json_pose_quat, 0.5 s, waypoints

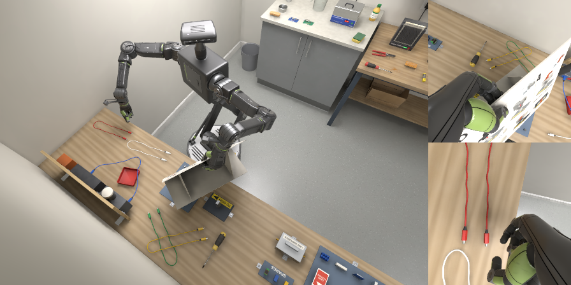R 536 -211 91, 22 64 -73, 0 -75 -66, 14, tips 18 27 107, 17 68 108, 6 43 74, -10 40 66, -21 40 59. L 414 502 404, 22 -66 -72, -49 -71 50, 0, tips 18 -43 121, 23 -57 124, 5 -53 122, -10 -44 56, -22 -42 51. Base. Camera 659 948 1364, -30 -43 -85, -76 64 -5
{"right": {"position": [0.536, -0.211, 0.091], "rotation": [0.351, -0.930, 0.041, -0.104], "gripper": 0.014, "thumb": [0.018, 0.027, 0.107], "index": [0.017, 0.068, 0.108], "middle": [0.006, 0.043, 0.074], "ring": [-0.010, 0.040, 0.066], "little": [-0.021, 0.040, 0.059]}, "left": {"position": [0.414, 0.502, 0.404], "rotation": [0.322, 0.904, -0.203, 0.196], "gripper": 0.000, "thumb": [0.018, -0.043, 0.121], "index": [0.023, -0.057, 0.124], "middle": [0.005, -0.053, 0.122], "ring": [-0.010, -0.044, 0.056], "little": [-0.022, -0.042, 0.051]}, "base": [0.000, 0.000, 0.000]}

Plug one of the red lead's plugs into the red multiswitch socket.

{"right": {"position": [0.564, -0.215, 0.106], "rotation": [0.287, -0.933, -0.205, -0.066], "thumb": [0.018, 0.026, 0.107], "middle": [0.006, 0.043, 0.073], "ring": [-0.010, 0.040, 0.065], "little": [-0.022, 0.040, 0.059]}, "left": {"position": [0.413, 0.502, 0.405], "rotation": [0.324, 0.903, -0.202, 0.195], "thumb": [0.020, -0.088, 0.085], "index": [0.019, -0.036, 0.113], "middle": [0.004, -0.033, 0.108], "little": [-0.021, -0.041, 0.052]}}
